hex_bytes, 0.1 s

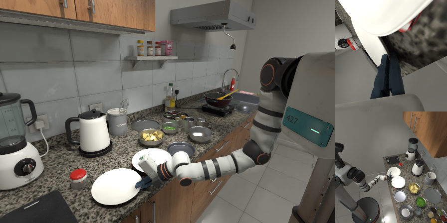R -99 526 539, -79 62 3, 62 79 -2, 4. Camera 543, 1 34 94, 100 -3 0

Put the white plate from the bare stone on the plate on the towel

7DD79E7C98397FC7FDFFF
